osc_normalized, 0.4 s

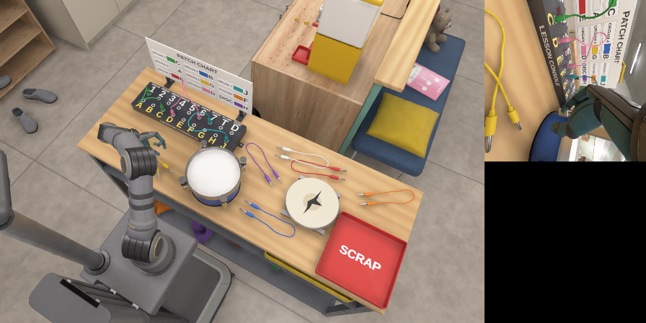R 401 210 114, -10 -62 -78, 99 -15 0, 13, tips 13 21 105, 13 57 105, 6 36 62. Base. Camera 9 -381 1259, 39 22 -89, 49 -87 0

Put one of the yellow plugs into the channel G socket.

[-0.050, -0.008, -0.226, -0.086, 0.017, -0.068, 0.67, 0.000, 0.000, 0.000, 0.000, 0.000, 0.000, 0.000, 0.000, 0.000, 0.000, 0.000, 0.000]
